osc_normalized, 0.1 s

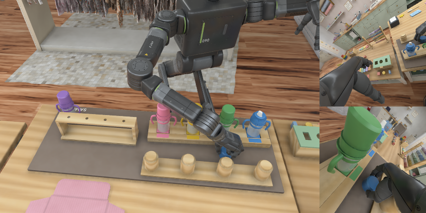R 573 -148 40, 0 0 -100, 28 96 0, 38, tips 15 21 124, 24 74 125, 5 74 125, -10 40 62, -21 39 56. L 375 245 351, 0 0 -100, -100 0 0, 96, tips 15 12 123, 21 -106 124, 4 -106 125, -13 -107 122, -28 -104 102. Base. Camera 1028 -556 855, -67 20 -71, 30 95 -1

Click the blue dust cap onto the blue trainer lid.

[0.000, 0.001, 0.025, 0.000, 0.000, 0.000, 0.52, -0.007, -0.041, 0.030, 0.005, 0.023, 0.012, 0.001, 0.016, 0.011, 0.000, -0.001, -0.010, 0.001, 0.000, -0.009, 0.000, 0.000, 0.000, 0.000, 0.000, 0.000, -1.00, 0.000, 0.000, 0.000, 0.000, 0.000, 0.000, 0.000, 0.000, 0.000, 0.000, 0.000, 0.000, 0.000, 0.000, 0.000, 0.000, 0.000, 0.000]
